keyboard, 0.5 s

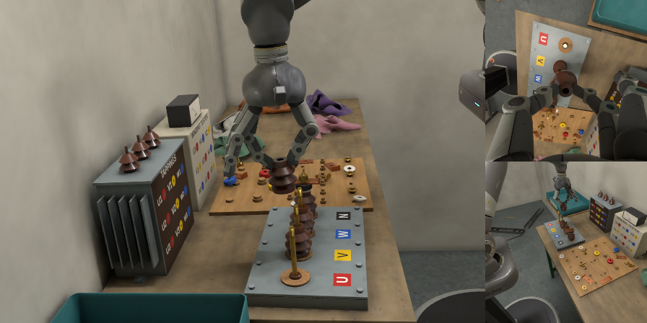R 35 325 871, 0 100 -1, -100 0 -1, 22, tips 0 -25 175, 30 95 176, 0 21 178, -30 95 176. Camera 573, -4 35 94, 99 10 0

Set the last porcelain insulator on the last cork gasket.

> d6 f16 s69 e11 x15
